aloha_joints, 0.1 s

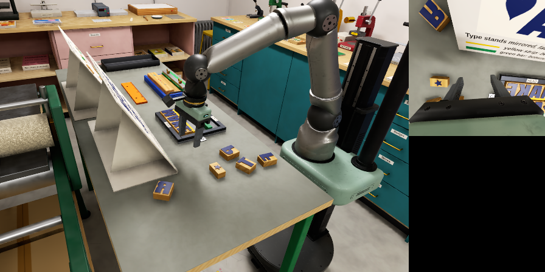R joints -5 20 -18 97 4 59 -25, 549 -90 78, 7 -6 -100, 21 -98 7, 63. Torso joints 394. Base. Camera 891 556 556, -44 -72 -54, -87 50 5
[-0.092, 0.354, -0.312, 1.699, 0.074, 1.029, -0.443, 0.57, 0.394, 0.000, 0.000, 0.000]

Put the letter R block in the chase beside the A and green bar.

[-0.212, 0.418, -0.351, 1.614, 0.091, 1.045, -0.033, 0.57, 0.394, 0.000, 0.000, 0.000]
